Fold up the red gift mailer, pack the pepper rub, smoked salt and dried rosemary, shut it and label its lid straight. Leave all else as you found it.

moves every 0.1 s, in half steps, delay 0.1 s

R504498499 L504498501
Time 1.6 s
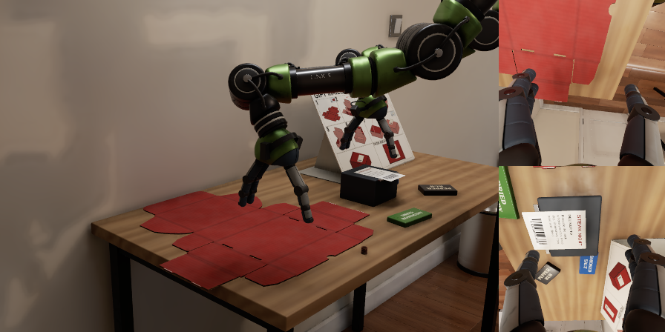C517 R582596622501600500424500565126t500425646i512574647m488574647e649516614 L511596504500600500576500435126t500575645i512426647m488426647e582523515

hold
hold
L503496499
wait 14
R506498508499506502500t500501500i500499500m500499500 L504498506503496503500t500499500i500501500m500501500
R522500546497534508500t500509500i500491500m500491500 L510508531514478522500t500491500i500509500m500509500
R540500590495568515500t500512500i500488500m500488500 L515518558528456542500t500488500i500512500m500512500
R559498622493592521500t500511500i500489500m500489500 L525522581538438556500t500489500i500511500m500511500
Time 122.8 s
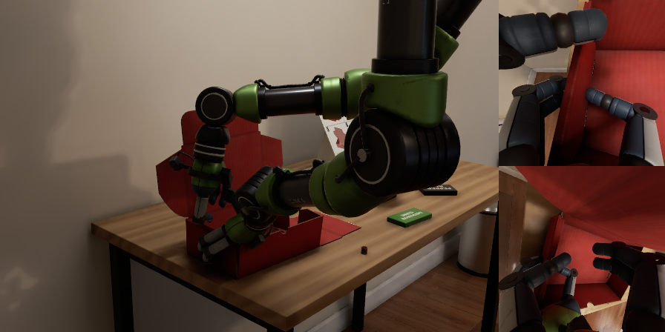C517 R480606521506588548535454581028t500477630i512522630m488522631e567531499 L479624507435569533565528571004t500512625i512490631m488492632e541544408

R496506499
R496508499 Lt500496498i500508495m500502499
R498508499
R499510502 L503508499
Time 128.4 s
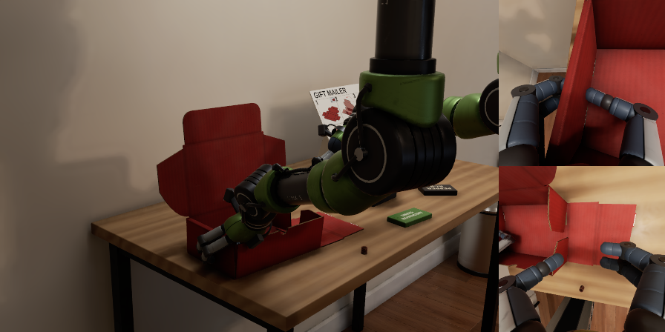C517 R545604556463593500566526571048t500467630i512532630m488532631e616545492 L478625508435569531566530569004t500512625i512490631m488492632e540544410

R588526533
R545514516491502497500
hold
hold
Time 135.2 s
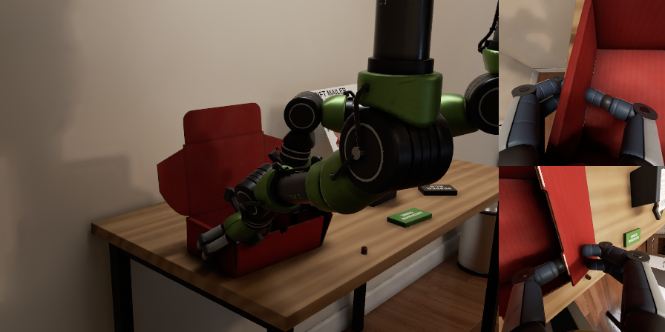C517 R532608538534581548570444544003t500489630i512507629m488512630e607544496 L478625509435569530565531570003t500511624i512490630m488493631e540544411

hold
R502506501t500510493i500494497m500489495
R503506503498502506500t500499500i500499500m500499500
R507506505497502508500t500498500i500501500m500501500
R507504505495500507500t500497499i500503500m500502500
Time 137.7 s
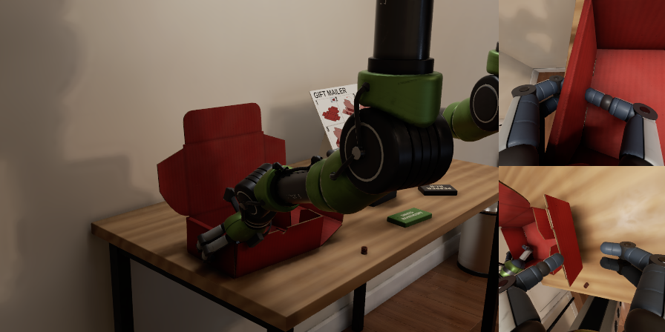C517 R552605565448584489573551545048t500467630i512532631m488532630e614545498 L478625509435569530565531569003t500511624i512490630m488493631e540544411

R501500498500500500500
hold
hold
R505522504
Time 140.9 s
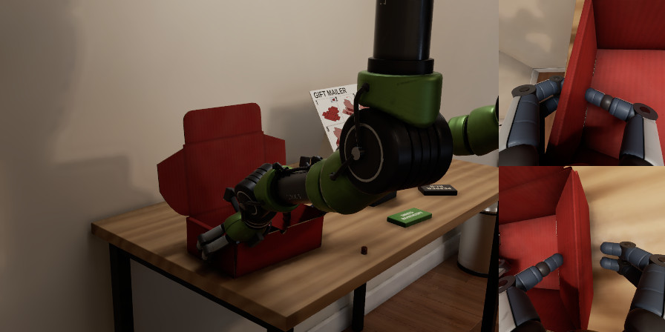C517 R524620546454585526574520564048t500467629i512532631m488532630e621544488 L478625509435569530565531570003t500511624i512490630m488493631e540544411

R499504497
hold
hold
R500502500502500501500
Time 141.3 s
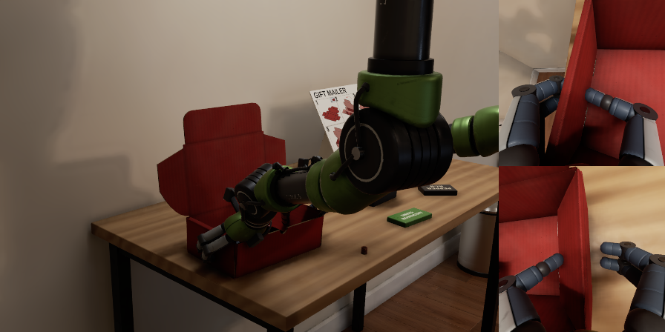C517 R524621546457583534575512565048t500467629i512532631m488532630e623544487 L478625509435569530565531570003t500511624i512490630m488493631e540544411

hold
hold
hold
R499506496508504490500i500495500m500495500
R498514495513506481500
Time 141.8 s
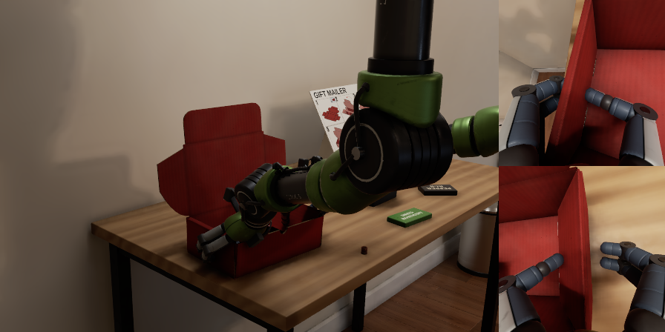C517 R524621546456583535575512565048t500467629i512532631m488532630e623544487 L478625509435569530565531570003t500511624i512490630m488493631e540544411

R496518494516512474500i500495500m500495500
R494520498514514471500i500495500m500495500
R494516498511514476500i500495500m500495500
R496512501506510483500i500495500m500495500
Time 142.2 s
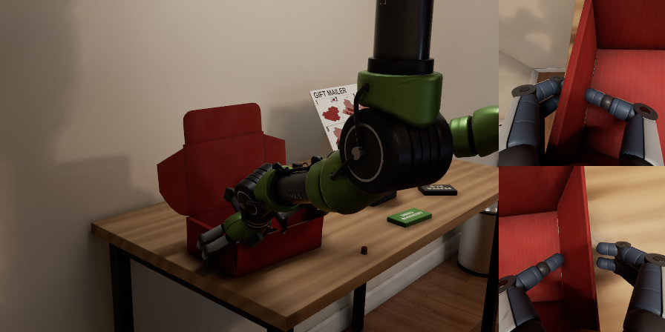C517 R524624545469585543579497562042t500467629i512526631m488526630e623544489 L478625509435569530565531570003t500511624i512490630m488493631e540544411

R500508500501506490500i500495500m500495500
R503504503i500495500m500495500
R505500504i500495500m500495500
R507500505501500498500i500495500m500501500
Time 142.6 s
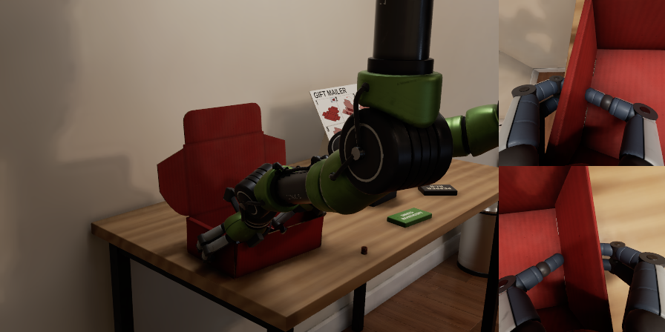C517 R524625545478586546581490558036t500467629i512521631m488521630e621544491 L478625509435569530565531570003t500511624i512490630m488493631e540544411

R507500505t500505499i500498499m500498499
R507500505503502497500t500515494i500494496m500493496
R507500505503504497500t500521490i500490494m500487494
R506500506504504495500t500517492m500491496
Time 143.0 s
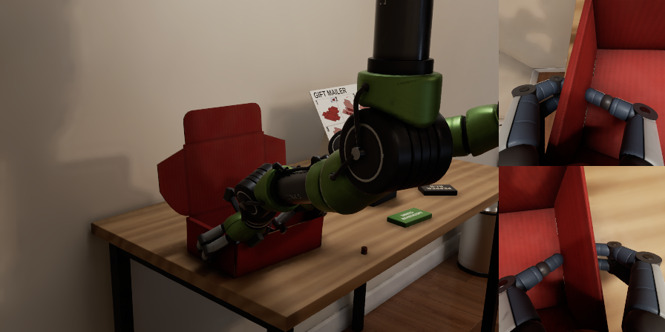C517 R524625546479586547581489558032t500468629i512517630m488518629e621544491 L478625509435569530565531570003t500512624i512490630m488493631e540544411

R507498505t500514494i500489495m500490496
R505496504503502497500t500513495i500489496m500490496
R505496504503502497500
R503498503505502498500t500514494i500490497m500491497
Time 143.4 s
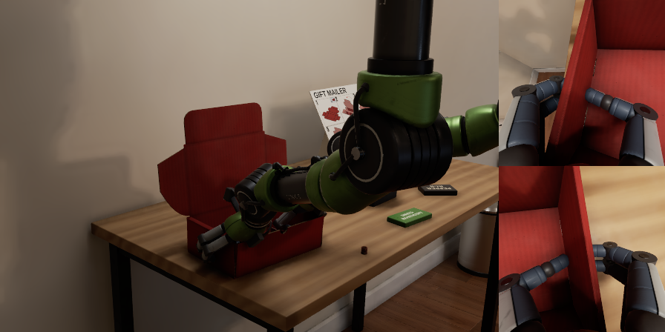C517 R526626547482586548582486556019t500476626i512511628m488512627e621544491 L478625509435569531565531569003t500512624i512490630m488493631e540544411

R501498503503504497500t500515493i500490496m500491497
R502498501503504497500t500516493i500490496m500491497
R502498501503504497500t500517492i500490495m500490496
R502498501503502497500t500517491i500489495m500489495
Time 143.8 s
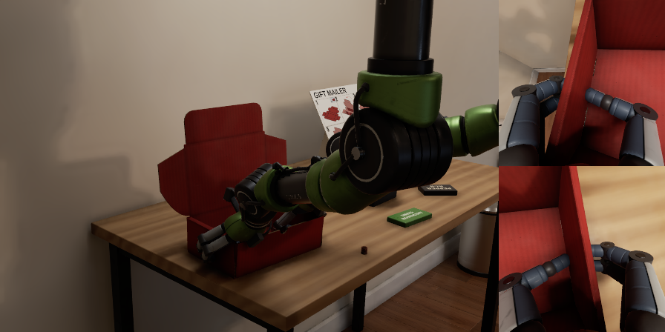C517 R526626547485585551582483554015t500477627i512509628m488509627e620544491 L478625509435569530565531569003t500512624i512490630m488493631e540544411

R500498500503502497500t500517491i500488495m500489495
hold
hold
Rt500517491i500488494m500488494
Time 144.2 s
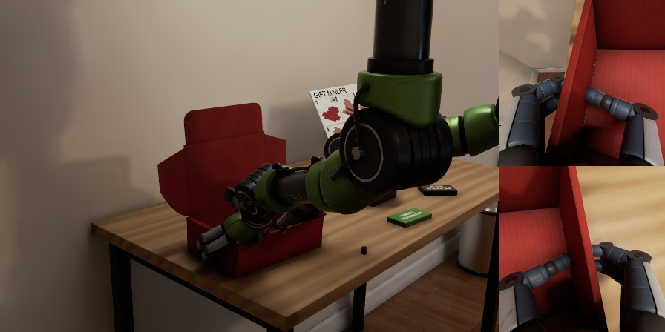C517 R526626547487584552583480553012t500479627i512508628m488508628e620544491 L478625509435569530565531570003t500512624i512490630m488493631e540544411

hold
Lt500487494
hold
R501498498499500502500
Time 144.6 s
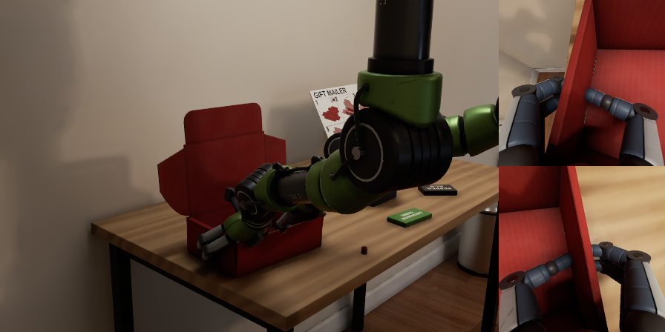C517 R526626547487584552583480553011t500480628i512508629m488508628e620544491 L478625509435569530565531570003t500512624i512490630m488493631e540544411

R501500498495496507500
R501500498491492514500
R503498499490488518500
R503498499489488519500
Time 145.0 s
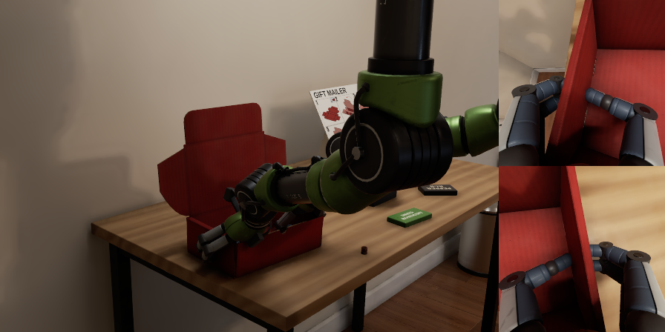C517 R526626547484585550582483555010t500480628i512508628m488508628e620544491 L478625509435569530565531570003t500512625i512490630m488493631e540544411

R501498498489488519500
R501498498489488519500t500518489i500488494m500488494
R501498498489486519500
R501498498490486518500
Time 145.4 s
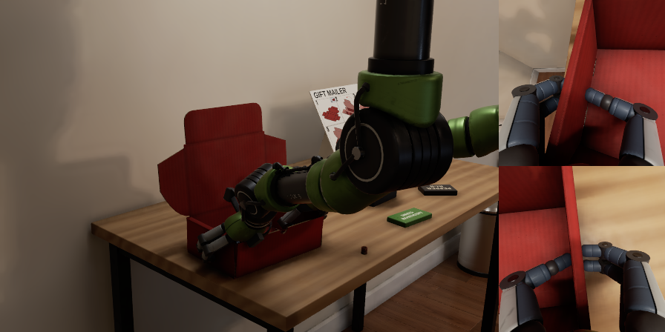C517 R526626547471585543579496561009t500480628i512507628m488507627e622544489 L478625509435569530565531570003t500512625i512490630m488493631e540544411

R499498497491490514500
hold
R499498496496496505500
hold
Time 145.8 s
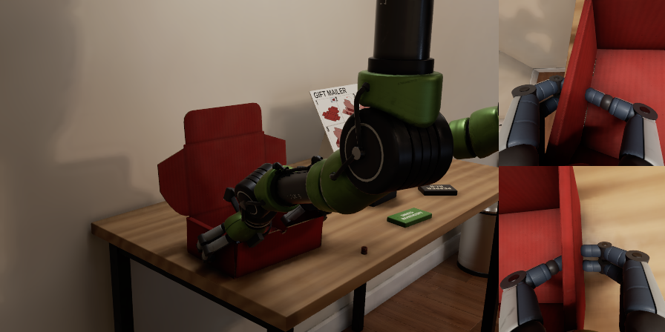C517 R526626547462585537575505566009t500480629i512506628m488506627e621544489 L478625509435569530565531570003t500511625i512490630m488493631e540544411

R499498496499498504500
hold
hold
Ri500489495m500489496
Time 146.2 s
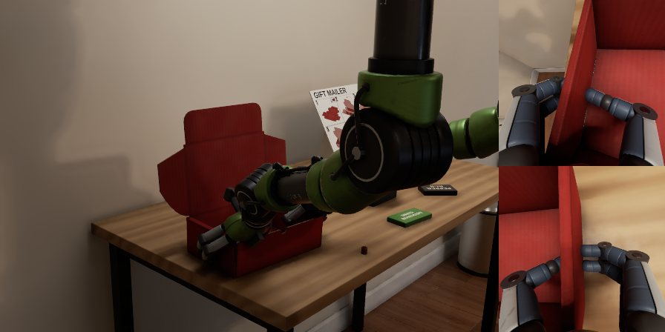C517 R526626547461584536575506566009t500480629i512506628m488506627e621544489 L478625509435569530565531570003t500511625i512490630m488493631e540544411

hold
hold
R499498496504504495500
R499498496508510488500
R499500496512512485500
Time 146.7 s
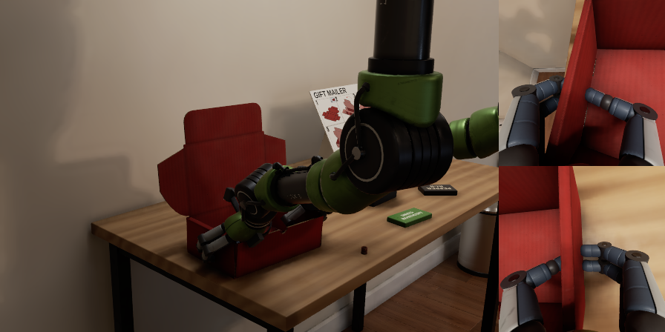C517 R526626547462585538576504565008t500481629i512506628m488506627e621544489 L478625509435569530565531570003t500511625i512490630m488493631e540544411

R499500496512514483500
R499500496515514482500
R499500496515514482500
R499500496514514484500
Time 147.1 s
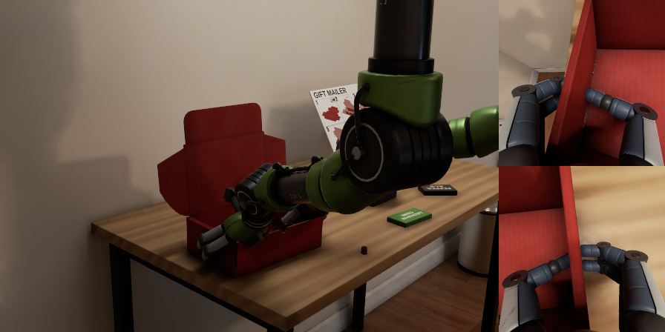C517 R526626548474585547580491559005t500483628i512505628m488505627e622544489 L478625509435569530565531570003t500511625i512490630m488493631e540544411

R499500496514514486500
R499500496512512485500t500516489i500488494m500488494
R499500496512512485500
R499500496512512485500
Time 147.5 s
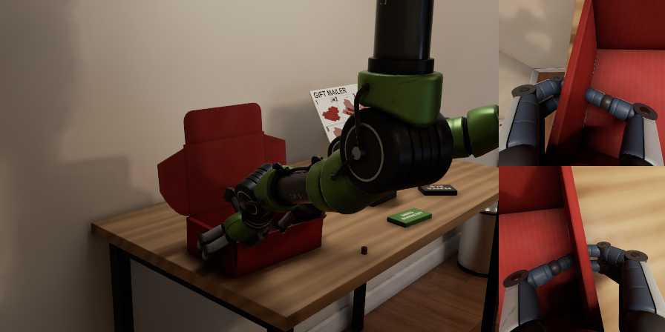C517 R526626548485583555583480552003t500485627i512505628m488505628e621544491 L478625509435569530565531570003t500511625i512490630m488493631e540544411

R499500497512512485500t500514491
R499500497510510489500
hold
Ri500487493m500486492
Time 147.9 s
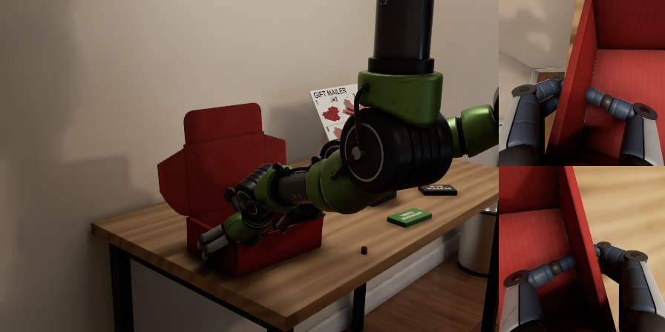C517 R527626548495580560584471546004t500485627i512506629m488506629e619545492 L478625509435569530565531570003t500511625i512490630m488493631e540544411

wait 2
Rt500512493i500489494m500488493 Lt500489495i500516490m500513491
R499502497t500509496i500492496m500491495 Lt500492497i500513492m500510493
R499502497496500499500t500506497i500493497m500492496 L501510496497498497500t500494499i500512493m500508494
R498504499490498499500t500505498i500495498m500493497 L501510496493496489500t500496500i500510494m500507495
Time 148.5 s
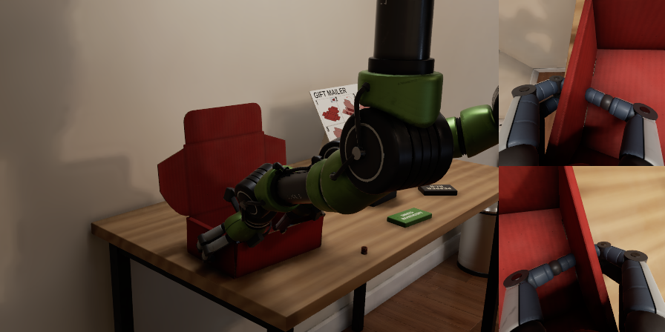C517 R527626548496580560584470545004t500485627i512506630m488506629e618545492 L478625509435569530565531570003t500512625i512490630m488493631e540544411

R498504499485496499500t500504499m500494497 L501510496489494483500t500497500m500506495
R498504499484496498500t500503499 L501510496488494481500t500498501i500509495m500506496
R496506499484496498500t500502500 L501510498486494478500i500508496
R496506501484496497500i500495498 L501510498485494478500t500499501m500506496
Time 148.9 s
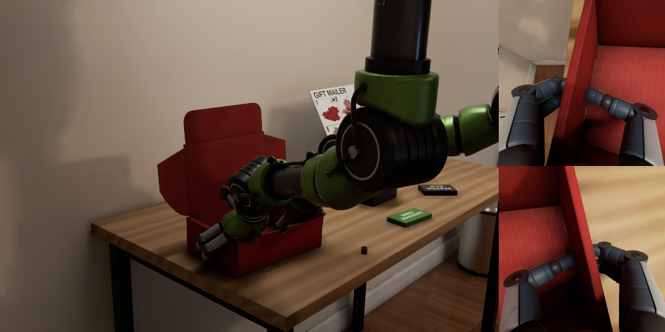C517 R527626548495584554583474549005t500484628i512506630m488506629e618545493 L478625509441576525566528570003t500512625i512490630m488492631e539545413

R496510501488496498500t500501500m500494497 L501510498485494478500i500507497
R496514499 L501510498485494478500
R498518499 L501508498489494483500m500506496
R498522499m500495497
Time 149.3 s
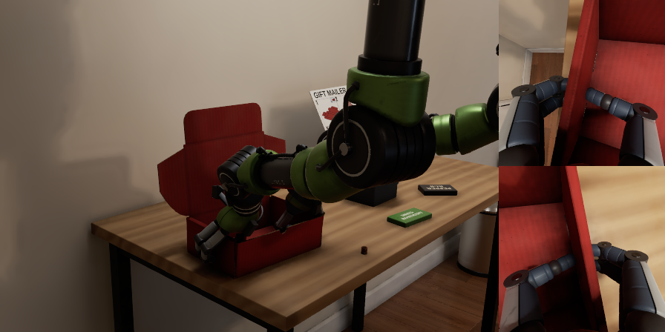C517 R526627547494587548582477553005t500484628i512506630m488506629e616545493 L479626509450585517567525570004t500512626i512491629m488492632e536545417

R498524499i500496498 Lt500499501i500506498
R499522497t500500501
R499518497
hold
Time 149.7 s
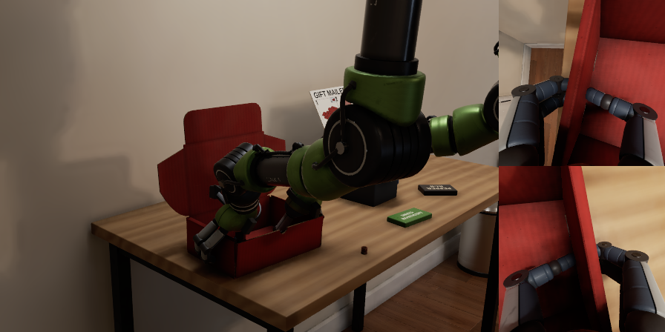C517 R526629548493587548582477553005t500485627i512507630m488507628e615545494 L479626509452586516567525570004t500512626i512491629m488491632e536545418

Rt500501499m500496500
hold
hold
hold
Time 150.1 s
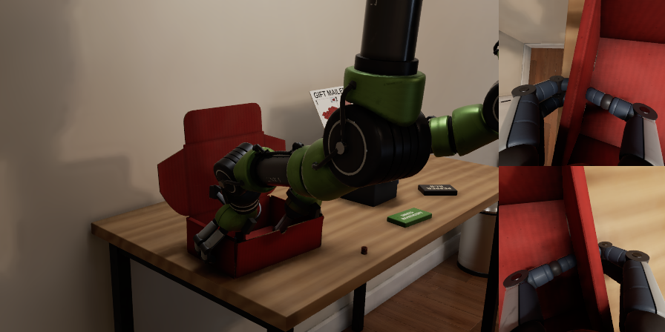C517 R526629548493587548582477553005t500486625i512507630m488508630e615545494 L479626509452586515567525570004t500512626i512491629m488491632e536545418

hold
Ri500497499m500497499 Lt500498500i500505499
R501512496i500499500m500499500
Rt500498500i500501500m500501500
Ri500501500m500502500
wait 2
